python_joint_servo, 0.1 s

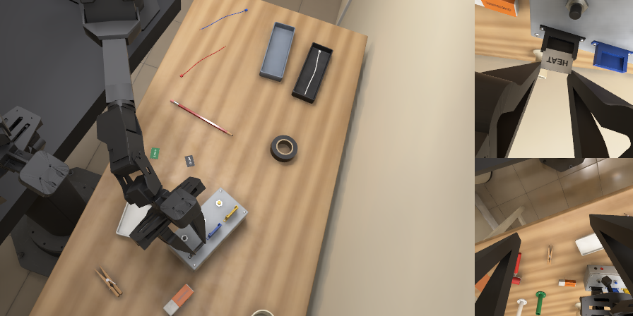R joints 61 16 70 0 96 60, 270 -93 199, -2 -4 -100, -1 100 -4, 66. L joints 53 55 39 -39 49 54, 562 -34 89, 75 -20 -62, 27 96 0, 26. Camera 613 -178 810, -8 42 -90, 90 43 12
right.servo_j([1.064, 0.281, 1.220, -0.002, 1.681, 1.050])
right.gripper.move(0.066)
left.servo_j([0.925, 0.953, 0.681, -0.687, 0.856, 0.939])
left.gripper.move(0.026)

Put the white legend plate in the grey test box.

left.servo_j([0.925, 0.932, 0.670, -0.669, 0.877, 0.911])
left.gripper.move(0.024)
